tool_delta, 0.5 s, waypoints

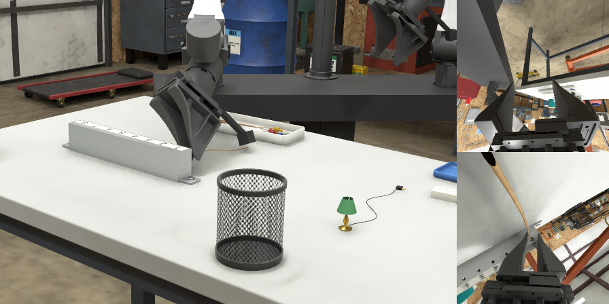R -44 362 1145, -24 47 -85, 66 -57 -50, 20. L 359 279 1645, -61 78 -11, 33 13 -93, 75. Camera 389, 1 30 96, 100 -3 0

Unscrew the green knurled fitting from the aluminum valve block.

R497500502481499527489 L500500500
